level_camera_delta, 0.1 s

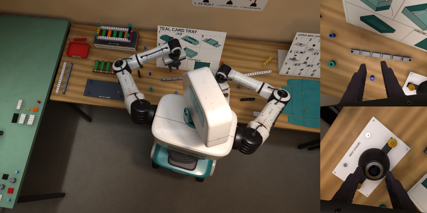R 290 1429 567, 1 100 0, -38 0 93, 55. L 28 1363 685, 0 100 0, 94 0 34, 34. Base. Camera 1524, -4 95 30, 100 4 0

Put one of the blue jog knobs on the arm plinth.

R526481498500500500500 L505536466500511500500 B500500500
